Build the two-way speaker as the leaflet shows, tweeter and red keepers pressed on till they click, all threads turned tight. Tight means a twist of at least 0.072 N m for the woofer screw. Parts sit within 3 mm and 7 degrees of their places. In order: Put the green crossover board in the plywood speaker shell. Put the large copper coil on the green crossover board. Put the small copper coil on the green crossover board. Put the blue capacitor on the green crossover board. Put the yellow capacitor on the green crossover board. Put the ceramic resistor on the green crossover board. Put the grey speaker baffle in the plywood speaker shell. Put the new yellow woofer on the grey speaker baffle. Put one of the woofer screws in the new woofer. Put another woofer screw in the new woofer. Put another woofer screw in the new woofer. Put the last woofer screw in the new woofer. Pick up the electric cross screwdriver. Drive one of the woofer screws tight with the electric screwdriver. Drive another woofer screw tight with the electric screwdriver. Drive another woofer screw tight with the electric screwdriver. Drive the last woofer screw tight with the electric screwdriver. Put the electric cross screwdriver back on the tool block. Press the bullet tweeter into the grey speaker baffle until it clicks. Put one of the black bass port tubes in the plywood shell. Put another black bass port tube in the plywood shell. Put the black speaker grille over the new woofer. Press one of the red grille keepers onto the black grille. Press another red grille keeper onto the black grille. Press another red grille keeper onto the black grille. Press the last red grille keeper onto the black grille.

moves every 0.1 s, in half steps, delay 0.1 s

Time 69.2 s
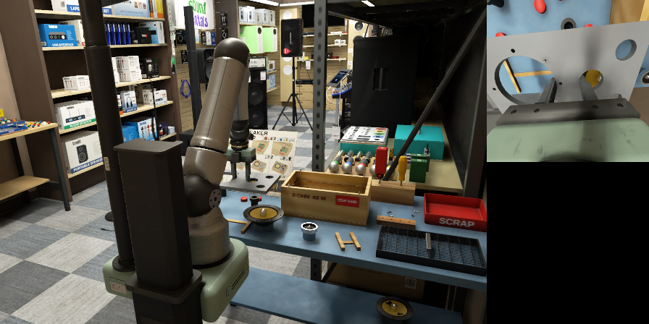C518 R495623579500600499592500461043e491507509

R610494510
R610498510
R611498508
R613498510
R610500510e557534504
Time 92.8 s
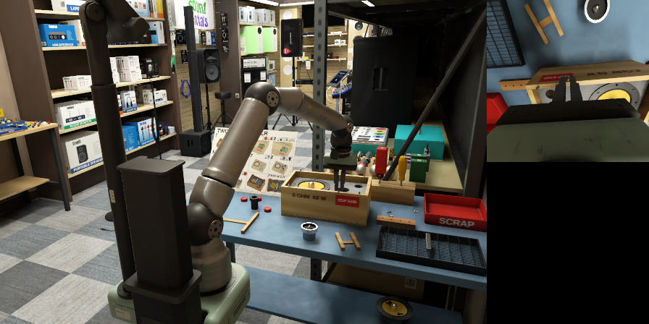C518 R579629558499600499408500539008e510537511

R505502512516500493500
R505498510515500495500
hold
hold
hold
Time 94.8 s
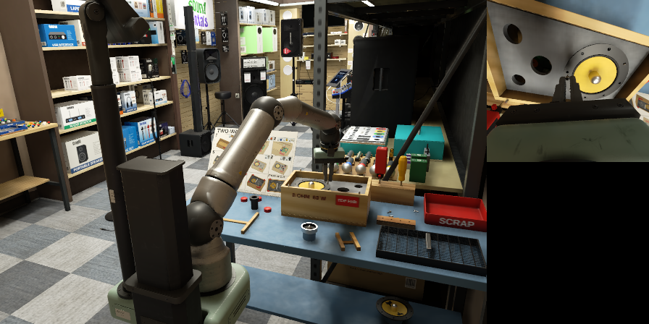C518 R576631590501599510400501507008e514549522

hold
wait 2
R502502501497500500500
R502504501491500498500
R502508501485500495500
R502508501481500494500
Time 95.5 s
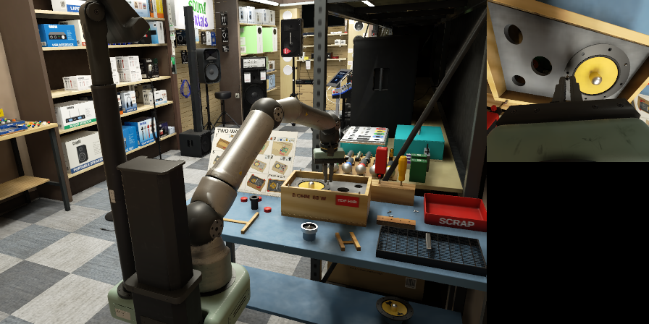C518 R577631590502600506400502507008e514550524

R500512500484500494500
R500514500488500495500
R501512498
R502514501
R500510500
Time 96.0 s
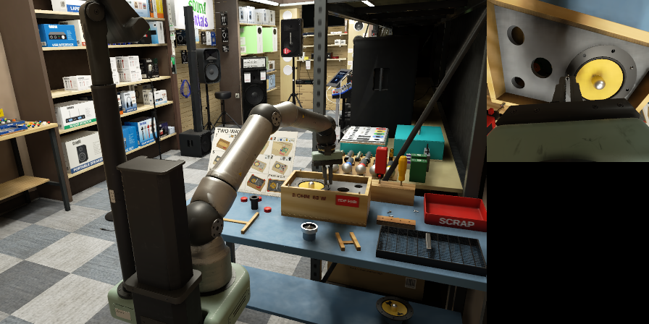C518 R577635590506600495400506507008e512555529

R498508499
hold
R500500500
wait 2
R500500500500500500507
hold
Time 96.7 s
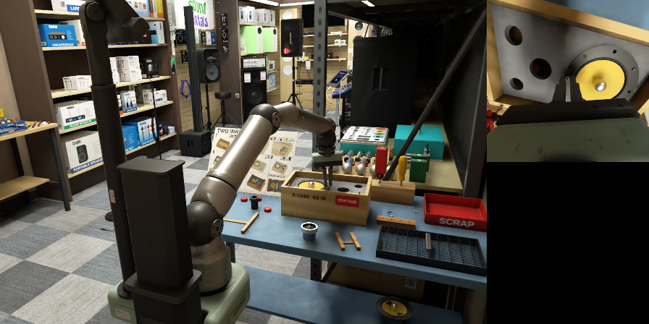C518 R577636590506600495400506507008e513555529

hold
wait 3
R500496500
R500490500
R500484500
R503480500500500500508
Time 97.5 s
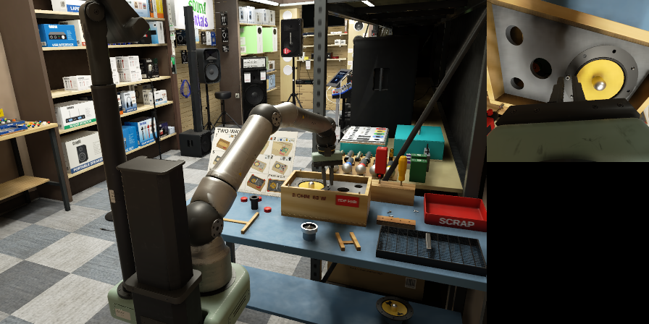C518 R577635590506600495400506507015e512555529

R515478495503502500500
R530478486506508500510
R555482476511514499500
R575486467517520499503
R589486460520524498500
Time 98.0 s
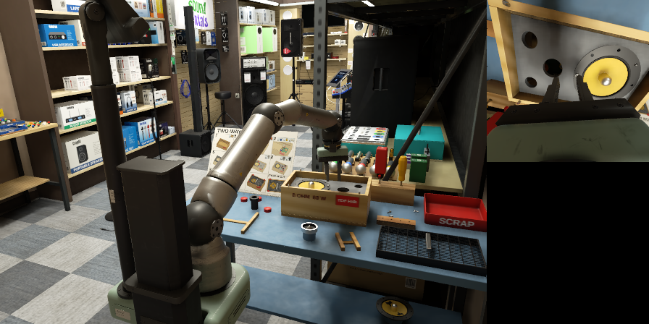C518 R584630587506600500401506513033e515554526

R591488462518524500500
R587492463518522500500
R580498465518520500500
R558498476513514500500
R536502486507510501500
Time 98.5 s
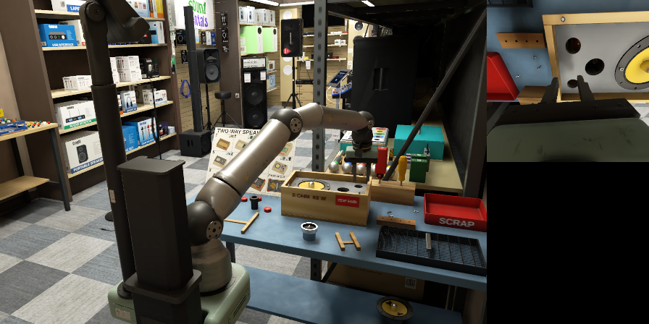C518 R607627577508598516406502534036e528558517

R515502495
hold
hold
R500500500
hold
R498508499502500501500
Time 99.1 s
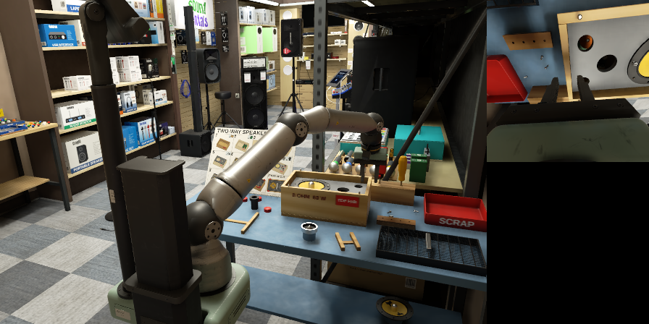C518 R612627575508598519408500538036e531560516

R498518499
R500528497
R498534499e504502493
R498528499501498498500e505500494
R498518499
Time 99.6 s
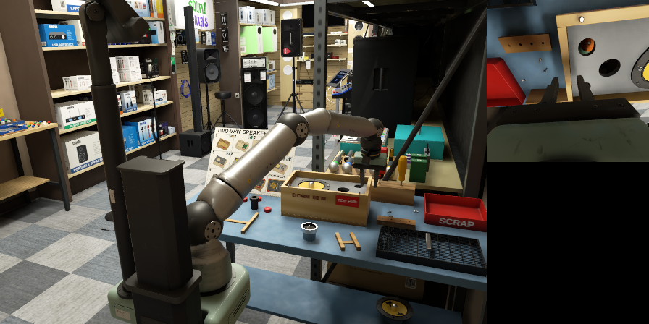C518 R612633575508598519408500538036e532561515

R499508502500500500500
hold
hold
R500500500500500500464
hold
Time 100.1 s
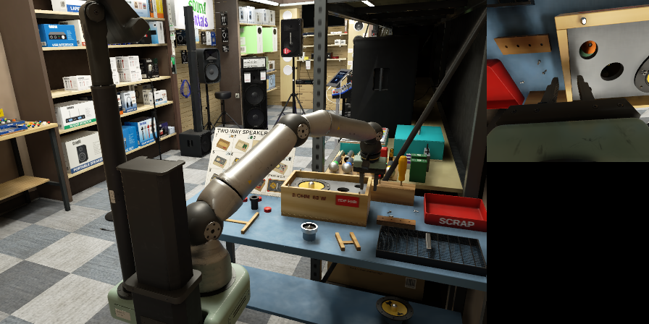C518 R612635575508598520408500538036e532561515

hold
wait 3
R496500502
R492500503
R482500506
R472500511
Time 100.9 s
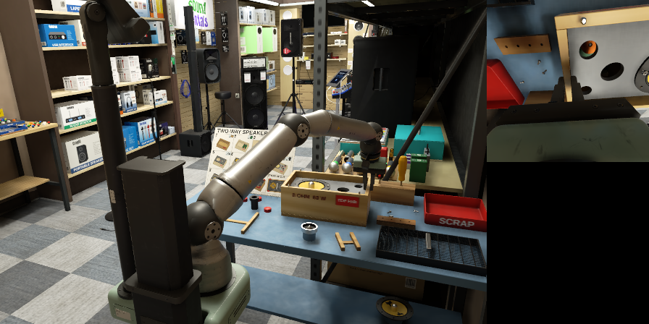C518 R612635575508598520408500538012e532561515

R464500514
R463500519
R464500517
R466500515
R471500515
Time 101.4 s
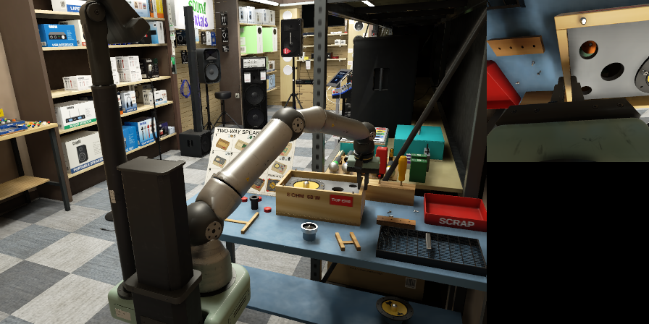C518 R606635576509598520408500539012e528556516

R478500513
R484500510
hold
hold
R487500510500498503518
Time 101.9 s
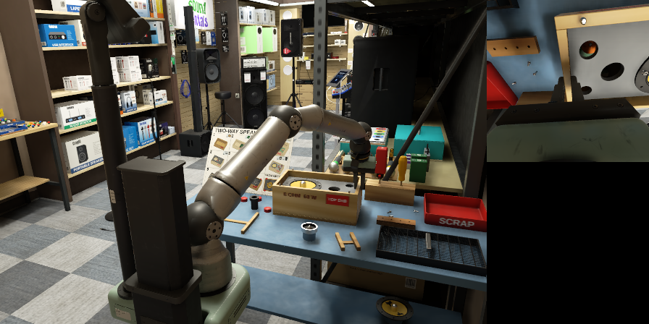C518 R604635577509598520408500539012e526555516

hold
hold
R498500499500500500500
hold
hold
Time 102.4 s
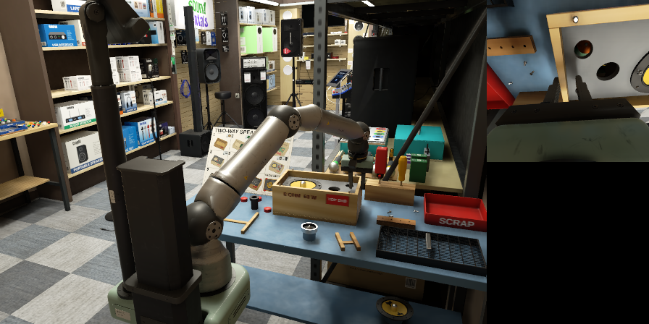C518 R602635579508598520407500538030e525555517

R500492500
R500482500500500500495
R500468500
R499458502500498500500
R503460500500488497500
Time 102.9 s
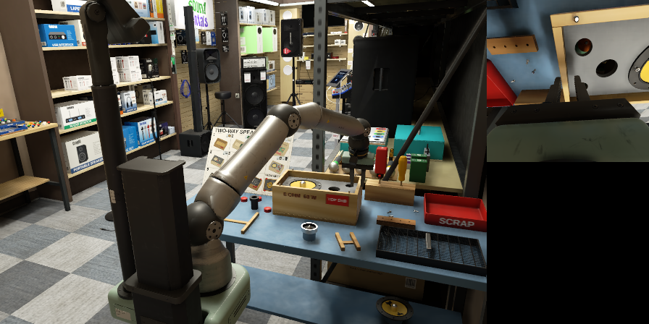C518 R602631578508598519408500538026e525554516

R510474495497476495500
R518490492495460490500
R523496491493444486500
R528500489492436485500
R529502488490432487500
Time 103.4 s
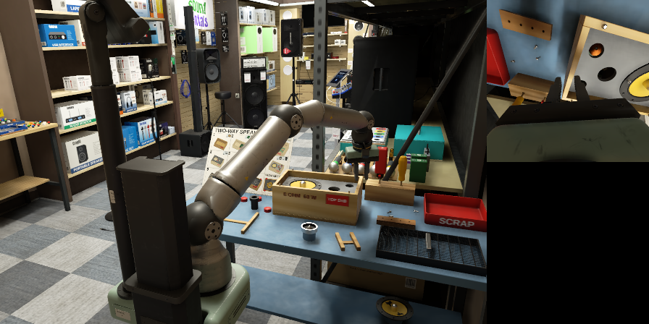C518 R606626577510598518400509503025e527554515

R529502488490430487500
R529504488490430484493
R529512488490432484500
R529522488489432485500
R529534488488432487500
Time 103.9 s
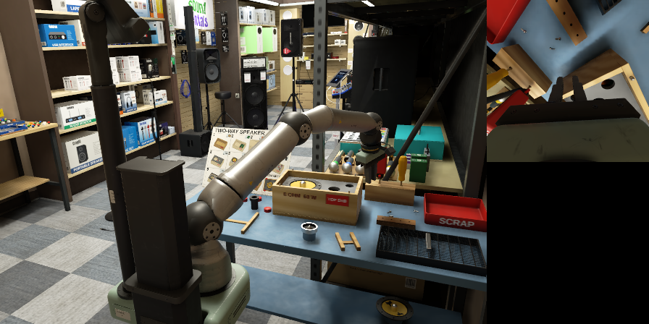C518 R614628573512598516422519440018e533559512

R529540488488430487500
R529544488488430487500
R529544488488432487500
R528544489488430487500
R529544488488430487500
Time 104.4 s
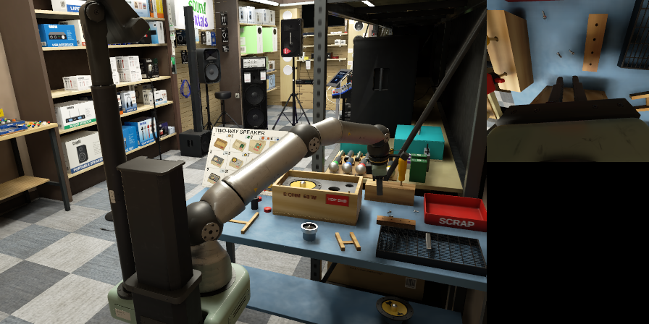C518 R622639570515598513478516404018e539568511

R529546488486432488500
R528544489486432488500
R525546490487438491500
R522544490488448492500
R515536495492464493500
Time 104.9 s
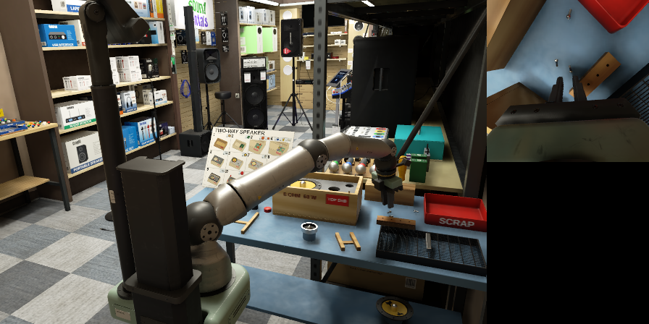C518 R629651567517598511540503408018e545580510

R508524497497482497500
R503512500498494499500
hold
hold
hold
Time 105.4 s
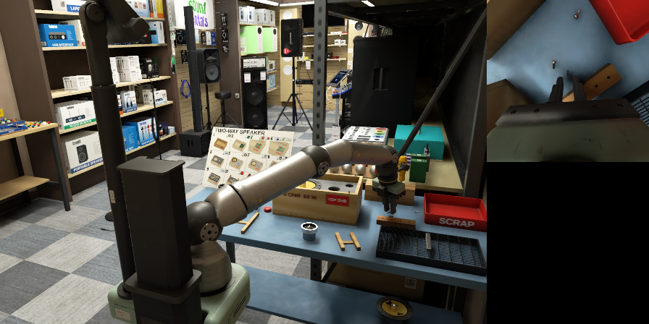C518 R631656567518598510552500414018e546585511

R501508498
R501514498
R503522500
R502524501
R500520500
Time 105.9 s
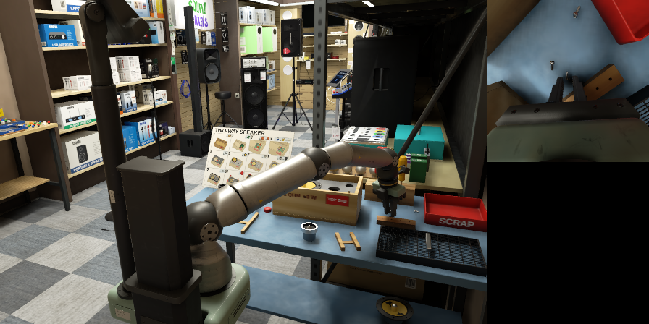C518 R631659567518598510551500414018e547586511

R500512500
hold
hold
R500500500500500500497
hold
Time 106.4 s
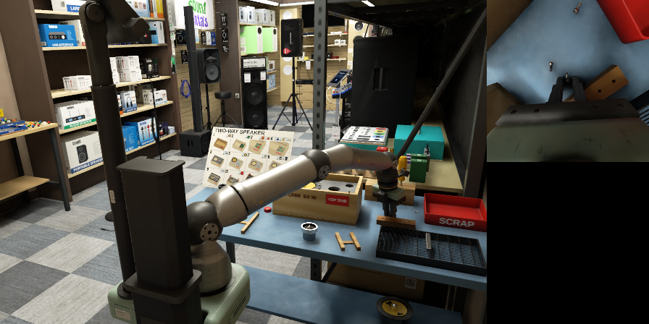C518 R631662567518598510551500414018e547588511

R500500500500500500497
hold
R500500500500500500497
hold
R500500500500500500497
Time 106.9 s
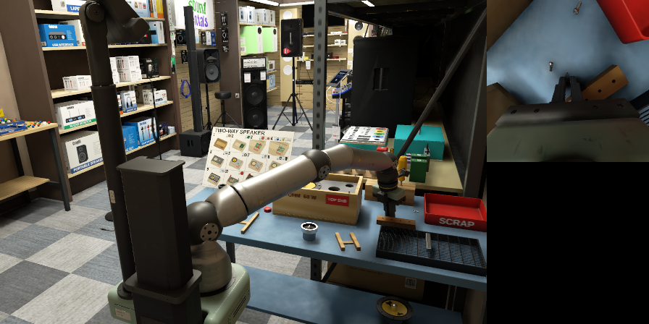C518 R631662567518598510551500414010e547588511

hold
hold
hold
R500484500
R500466500
R497438500
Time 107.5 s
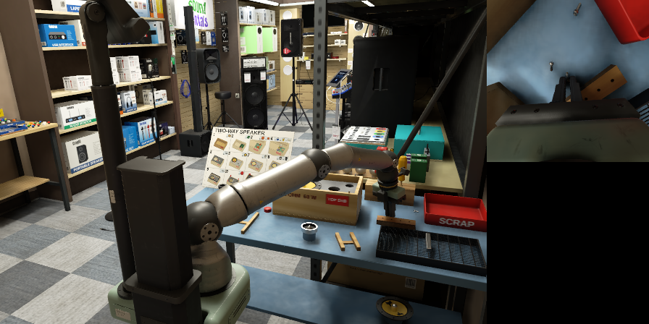C518 R631659567518598510551500414008e547587511

R494416500
R483402501496496502500
R467402501492494503500
R453406502490492505500
R443410502488490508500
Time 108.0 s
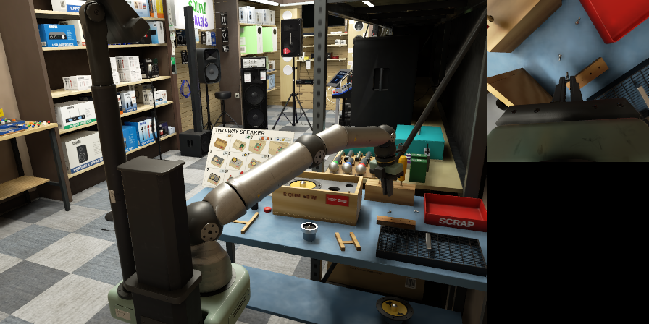C518 R626636567516598507554497416008e543576511

R433420501485488508500
R424434503484484510500e467444501
R409454501481482513500e466446500
R400476504479480516500
R390488506477480517500
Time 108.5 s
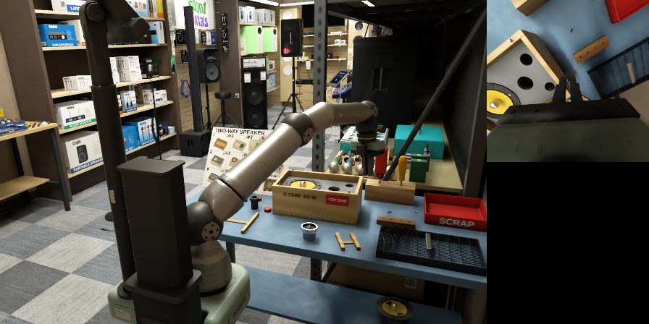C518 R605618567507600494566491425008e534560511

R388494504477480517500
R388498504479478519500
R385500505479478519500
R385500505479480521500
R387498506479480521500
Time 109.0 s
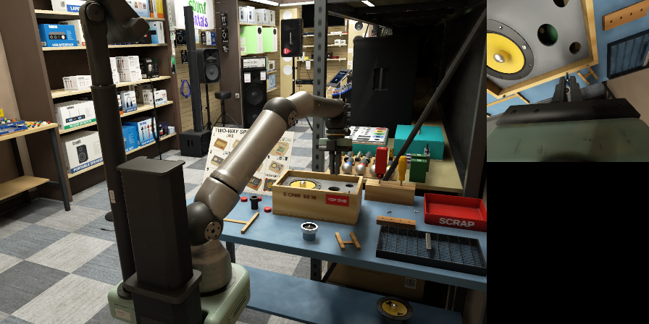C518 R575616568495596474581489442008e522548513

R388498504480480523500
R388500504482480524500
R405512503485484521500
R425528504487488515500
R454546505491492511500
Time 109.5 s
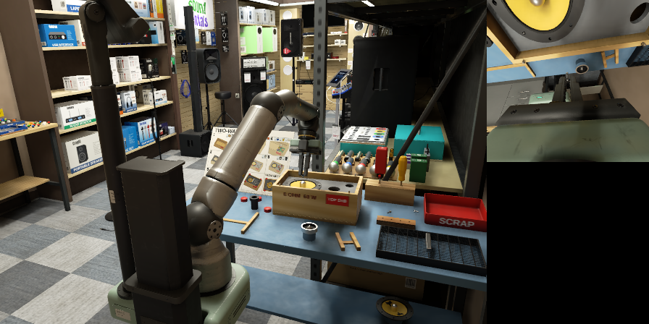C518 R547617569483589457591497459008e514545517

R479558506498496506500e514520512
R496550507503498503500
R504532511507500498500
R505516515518500492500
R507506514528500489500
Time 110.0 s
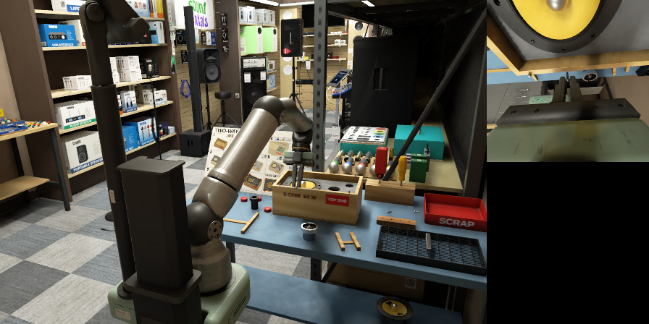C518 R543629571482589457592500461008e515548520

R505500510537500484500
R503502508541500483500
R502498504534500485500
R503498503523500491500
R502498501511500496500
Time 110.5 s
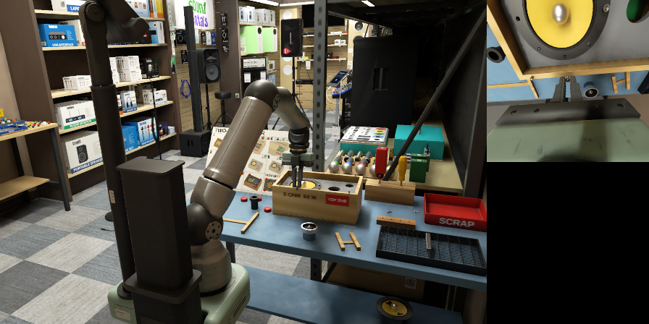C518 R544630573495599487592500462008e510535508

R500498500504502498500
hold
R500500500500500500500
hold
R500496500
R500488500
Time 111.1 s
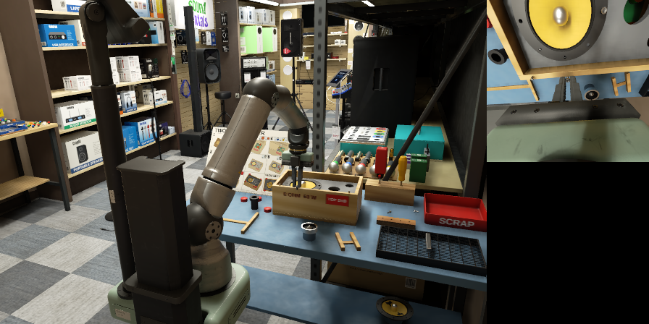C518 R544629573496599490592500461008e509533506

R500474503
R504466511
R508476525500502500500
R513494534
R513520534500502500500
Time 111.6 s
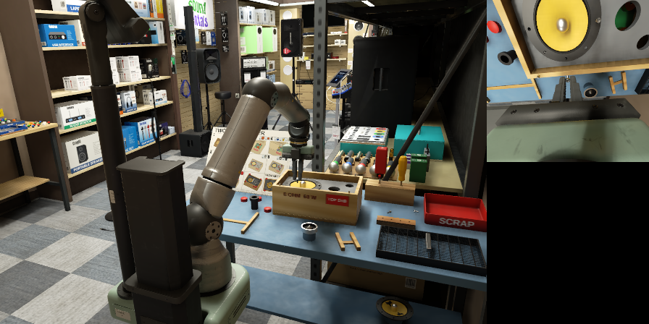C518 R545623577496599490592500460008e509533506

R509536526
R505536515
R502526504
R500512500
hold
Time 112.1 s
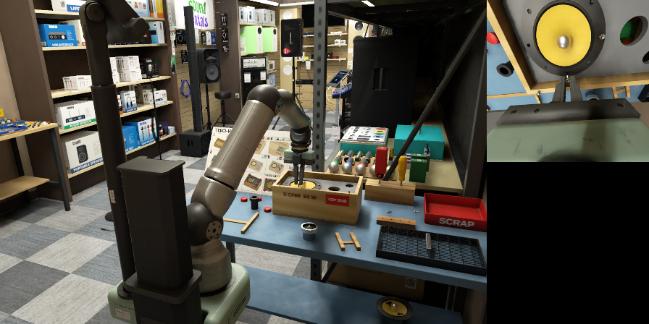C518 R547631582496599490592500460008e512539512

hold
R500504500
R501508498
R501512498
R501516498
R500516500
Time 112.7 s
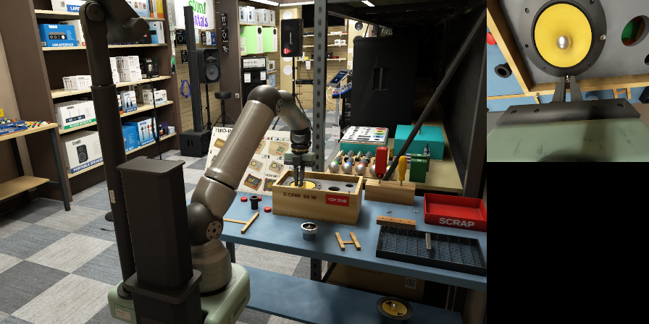C518 R547632582496599490592500460008e512539512

R500514500
R500510500
R500506500
hold
hold
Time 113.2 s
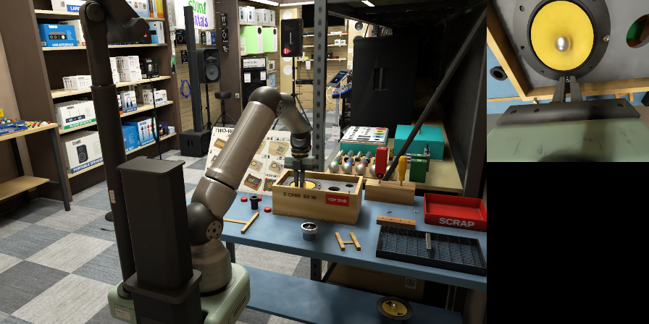C518 R547636582496599491592500460009e513540513

hold
R500500500500500500507
hold
hold
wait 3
R499496502
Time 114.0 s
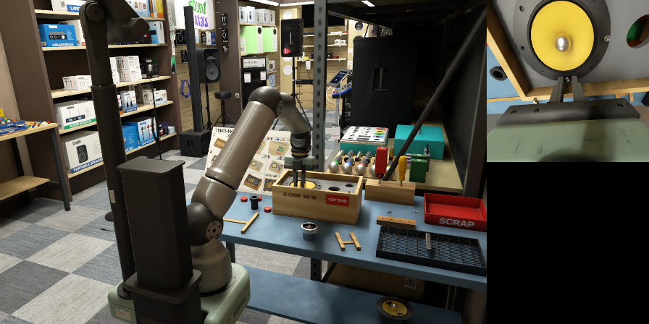C518 R547636581496599490592500460015e513540513

R499490502500500500503
R500478500
R506468500500498500500
R518468500501488498500
R535474499503474497500
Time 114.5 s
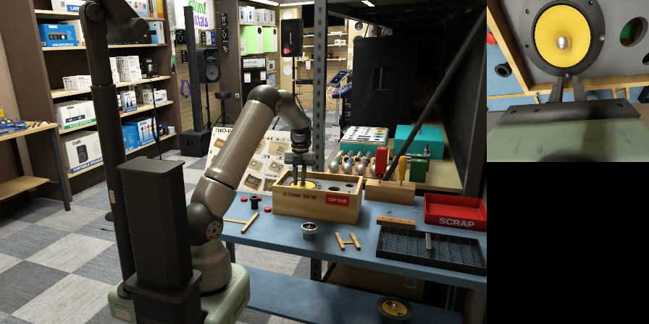C518 R548630582496599491592500461018e512539512

R561482497505456494500
R579492494505442494500
R590498496505434491500
R593498496503432490500
R593496496502430489500e544526485
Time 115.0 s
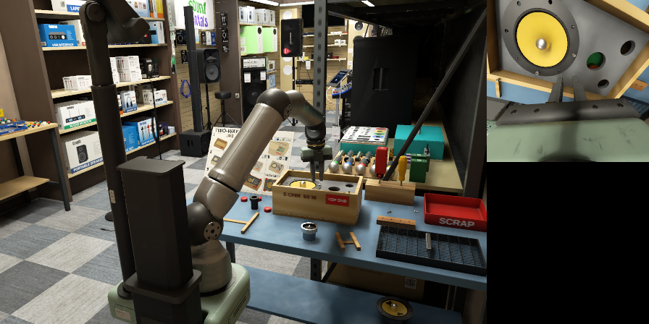C518 R567627581506600495599495510018e518542509

R593498496500430487500
R593498496499432486500
R593498496496432486500
R595498494495432485500
R593498496493432484500
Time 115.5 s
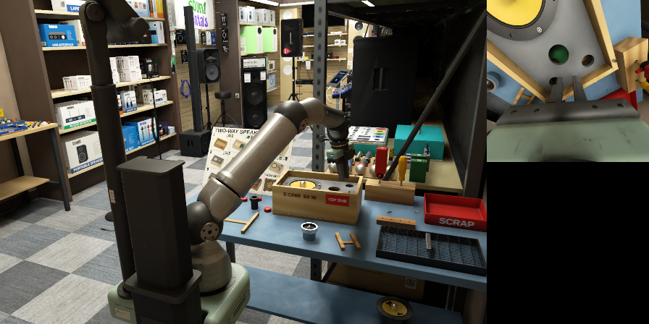C518 R593626580518598502572486568018e529550506

R592502497492432482500
R590514496492434482500
R586534495489438482500
R582554496489442482500
R578572498489446482500
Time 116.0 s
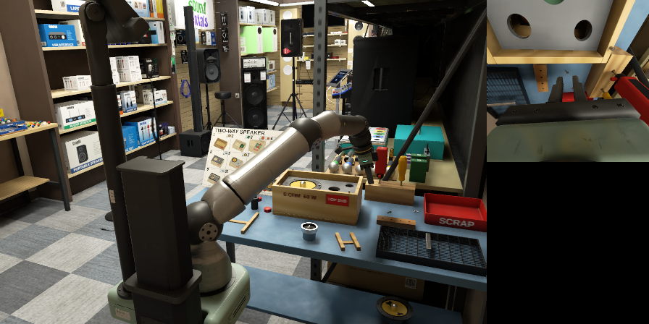C518 R617631579530595508516487598018e539563506

R574580497489448482500
R564582499487454484500
R555578497489462485500
R538560498493472489500
R523538501495484493500
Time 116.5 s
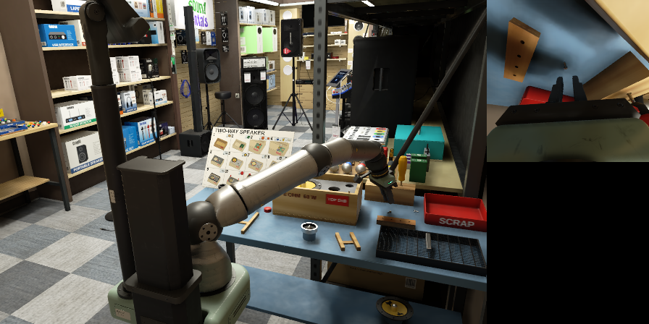C518 R635652577539591513473498596018e547582508

R509518502
R502506501500498500500
hold
hold
hold
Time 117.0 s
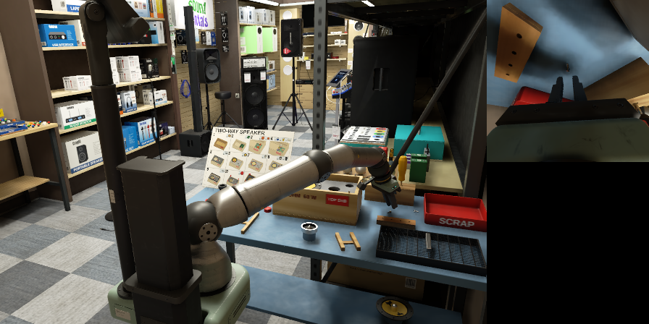C518 R637655578540591514468500595018e548588509

hold
R500508503
R500516503500500497500
R499522502
R500522500
R500520500
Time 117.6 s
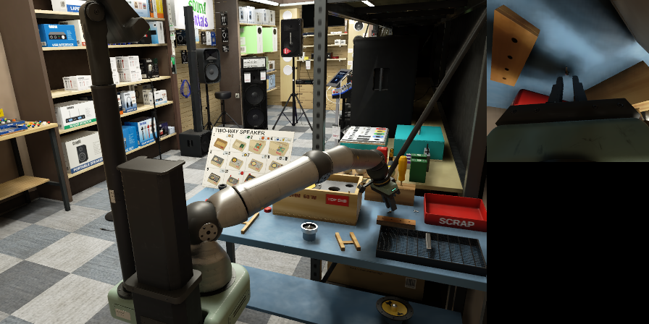C518 R637658578541590513468500595018e548588509

R500512500
R500504500
hold
hold
R500500500500500500497
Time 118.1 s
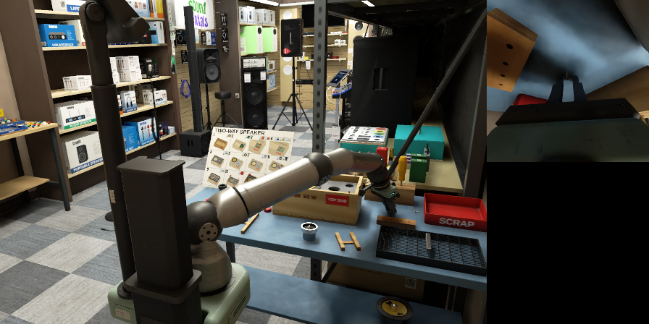C518 R637661578541590513468500595018e548590510

hold
R500500500500500500497
hold
R500500500500500500497
hold
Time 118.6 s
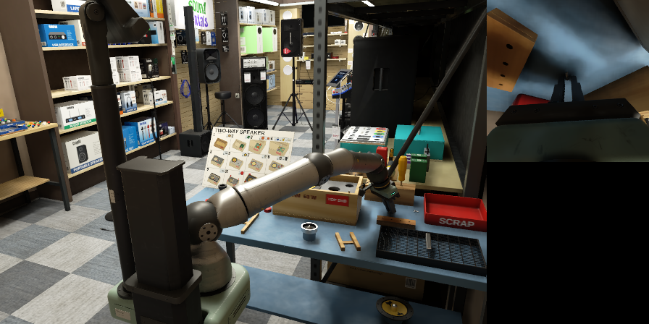C518 R637661578541590513468500595012e548590510

R500500500500500500497
hold
hold
hold
R500484500
R500466500
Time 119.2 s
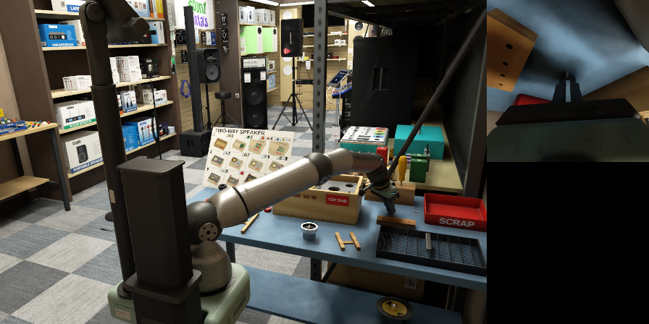C518 R637661578541590513468500595008e548590510

R500438500
R498414499
R493402496500506497500
R484402494495512493500e481438492
R468412488492524485500e468416491
